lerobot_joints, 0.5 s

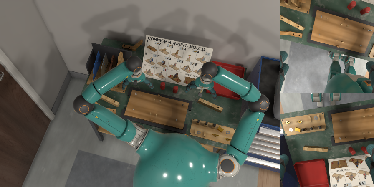R joints 134 41 -53 93 119 -115 3, 373 -7 377, 0 0 -100, 0 100 0, 126, tips 0 -75 146, 12 74 147, -12 74 147. L joints 50 133 12 113 -36 103 -33, 292 312 387, 4 -1 -100, 30 -95 2, 126, tips 0 75 145, 12 -74 147, -12 -74 147. Torso joints 413. Base. Camera -332 9 1718, 40 19 -90, 36 -93 -3
{"right_j1.pos": 133.5, "right_j2.pos": 41.2, "right_j3.pos": -53.1, "right_j4.pos": 93.2, "right_j5.pos": 118.7, "right_j6.pos": -115.1, "right_j7.pos": 3.5, "right_grip.pos": 100, "right_thumb_x.pos": 0.0, "right_thumb_y.pos": -74.9, "right_thumb_z.pos": 145.6, "right_index_x.pos": 11.5, "right_index_y.pos": 73.6, "right_index_z.pos": 146.7, "right_middle_x.pos": -11.5, "right_middle_y.pos": 73.6, "right_middle_z.pos": 146.7, "left_j1.pos": 49.9, "left_j2.pos": 132.9, "left_j3.pos": 12.0, "left_j4.pos": 112.9, "left_j5.pos": -36.4, "left_j6.pos": 103.4, "left_j7.pos": -32.9, "left_grip.pos": 100, "left_thumb_x.pos": 0.0, "left_thumb_y.pos": 75.1, "left_thumb_z.pos": 145.4, "left_index_x.pos": 11.5, "left_index_y.pos": -74.1, "left_index_z.pos": 146.5, "left_middle_x.pos": -11.5, "left_middle_y.pos": -74.1, "left_middle_z.pos": 146.5, "t1.pos": 412.6, "forward.pos": 0.0, "left.pos": 0.0, "turn_left.pos": 0.0}

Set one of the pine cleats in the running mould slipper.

{"right_j1.pos": 133.7, "right_j2.pos": 41.2, "right_j3.pos": -53.1, "right_j4.pos": 93.2, "right_j5.pos": 118.7, "right_j6.pos": -115.2, "right_j7.pos": 3.5, "right_grip.pos": 100, "right_thumb_x.pos": 0.0, "right_thumb_y.pos": -74.9, "right_thumb_z.pos": 145.6, "right_index_x.pos": 11.5, "right_index_y.pos": 73.6, "right_index_z.pos": 146.8, "right_middle_x.pos": -11.5, "right_middle_y.pos": 73.6, "right_middle_z.pos": 146.8, "left_j1.pos": 64.5, "left_j2.pos": 132.8, "left_j3.pos": -12.2, "left_j4.pos": 111.9, "left_j5.pos": -45.2, "left_j6.pos": 100.7, "left_j7.pos": -24.0, "left_grip.pos": 100, "left_thumb_x.pos": 0.0, "left_thumb_y.pos": 75.1, "left_thumb_z.pos": 145.4, "left_index_x.pos": 11.5, "left_index_y.pos": -74.1, "left_index_z.pos": 146.5, "left_middle_x.pos": -11.5, "left_middle_y.pos": -74.1, "left_middle_z.pos": 146.5, "t1.pos": 412.3, "forward.pos": 0.0, "left.pos": 0.0, "turn_left.pos": 0.0}
